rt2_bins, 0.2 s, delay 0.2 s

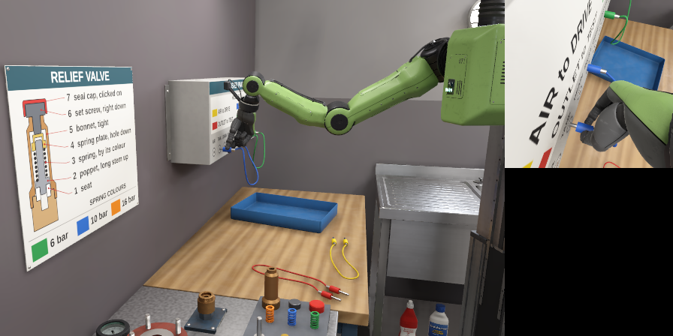R 677 -348 348, 52 29 -80, -38 -77 -52, 2, tips 14 36 123, 16 60 125, 7 45 62, -10 43 56. Base. Camera 799 1071 599, -14 -97 -22, -99 14 1

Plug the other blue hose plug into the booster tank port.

0 127 128 128 128 128 128 235 128 126 128 128 131 128 128 128 128 128 128 128 128 128 128
